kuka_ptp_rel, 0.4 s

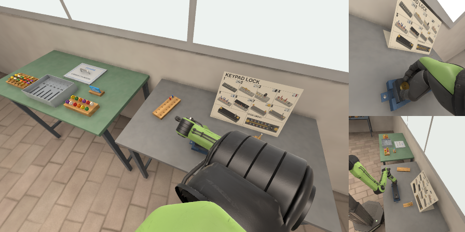R joints -15 35 106 -106 115, 289 -441 79, 0 -1 -100, -35 -94 1, 23, tips 16 27 124, 23 65 125, 6 64 124, -10 43 56. Torso joints 888. Base. Head -46 52. Camera 104 -54 786, 43 -45 -78, -72 -70 0

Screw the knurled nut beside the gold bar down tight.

PTP_REL {A1 -16.43, A2 10.83, A3 6.57, A4 30.34, A5 -19.43}
GRIP(28.0)
SET_thumb({thumb_x 0.3, thumb_y -0.9, thumb_z 0.1})
SET_index({index_x -0.1, index_y 0.7, index_z -0.1})
SET_middle({middle_x 0.0, middle_y 1.6, middle_z -0.1})
SET_ring({ring_x 0.0, ring_y -0.5, ring_z 1.9})
